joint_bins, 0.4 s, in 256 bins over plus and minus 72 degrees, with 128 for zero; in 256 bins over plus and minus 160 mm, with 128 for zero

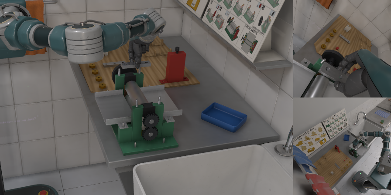R joints 116 63 -116 103 132 -63 -59, 475 -183 1066, -1 0 -100, 5 100 0, 21, tips 15 28 124, 24 63 125, 7 64 125, -11 42 56, -22 42 51. Torso joints 722. Base. Camera -12 -1479 1739, 33 79 -51, 93 -35 6

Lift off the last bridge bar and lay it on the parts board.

124 106 128 129 126 146 144 17 128 128 128 128 128 128 128 128 128 128 128 128 128 128 128 128 128 128 128
